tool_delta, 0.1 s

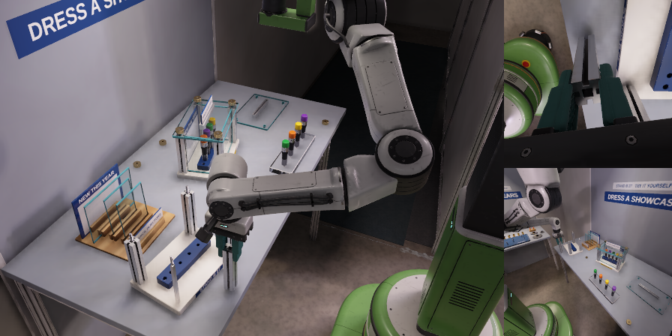R -42 770 681, 0 100 0, -93 0 37, 26. Base. Camera 906, 1 61 79, 100 -1 0

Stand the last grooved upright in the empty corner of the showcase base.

R509508459500500501474
